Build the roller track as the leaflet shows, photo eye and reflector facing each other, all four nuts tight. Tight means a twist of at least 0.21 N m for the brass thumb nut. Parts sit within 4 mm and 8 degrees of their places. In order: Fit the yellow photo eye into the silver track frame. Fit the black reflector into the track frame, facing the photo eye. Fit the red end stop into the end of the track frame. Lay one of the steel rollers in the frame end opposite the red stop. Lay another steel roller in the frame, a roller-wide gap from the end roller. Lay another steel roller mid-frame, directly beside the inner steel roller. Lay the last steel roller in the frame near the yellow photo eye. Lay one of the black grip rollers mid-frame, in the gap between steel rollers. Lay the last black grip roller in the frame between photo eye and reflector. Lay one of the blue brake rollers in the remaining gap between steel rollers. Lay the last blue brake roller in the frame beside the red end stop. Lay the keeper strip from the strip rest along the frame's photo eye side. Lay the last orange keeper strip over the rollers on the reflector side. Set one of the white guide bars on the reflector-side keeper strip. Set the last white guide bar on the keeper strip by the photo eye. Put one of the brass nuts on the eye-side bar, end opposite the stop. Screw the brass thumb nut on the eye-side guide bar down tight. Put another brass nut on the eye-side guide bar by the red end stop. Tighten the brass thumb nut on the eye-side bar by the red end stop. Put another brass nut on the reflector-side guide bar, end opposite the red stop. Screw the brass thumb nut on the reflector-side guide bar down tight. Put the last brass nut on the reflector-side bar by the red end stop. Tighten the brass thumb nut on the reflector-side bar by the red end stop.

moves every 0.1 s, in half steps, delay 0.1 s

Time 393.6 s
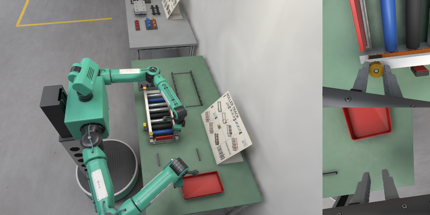C551 R529786349500600500514500401022e455746296 L540807445500600500535500594025e495751527

L496500501498586501500
L496500501500542500500
hold
hold
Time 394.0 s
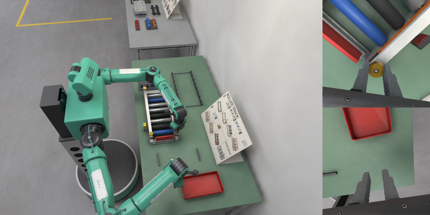C551 R529786349500600500514500401022e455745296 L540807445500600500576500566025e495751527

L497498502500500500500
hold
hold
hold
L497498502500500500500
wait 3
L497498502500500500515
L497498502500500500511
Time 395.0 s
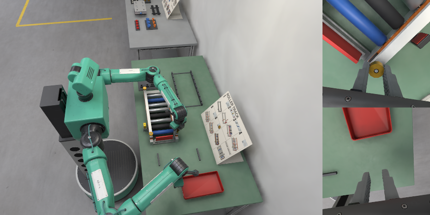C551 R529786349500600500514500401022e455745296 L540807445500600500576500565026e495751527

hold
hold
L498498501500498500500
L498498501500466500500
L497500502500422500500
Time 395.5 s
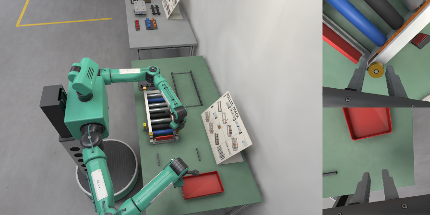C551 R529786349500600500514500401022e455745296 L539807445500600500574500567036e495751527

L497500502500394500500e501506494
L497498502500388500500
L497496500500388500500
L496498501500386500500e501504494
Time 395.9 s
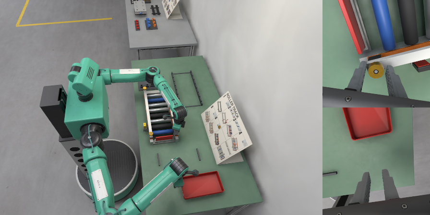C551 R529786349500600500514500401022e455745296 L539807446500600500520500598036e495752527

L498498501500386500500
L500498503500386500500
L497498502500386500500e501506494
L497498502502386499500
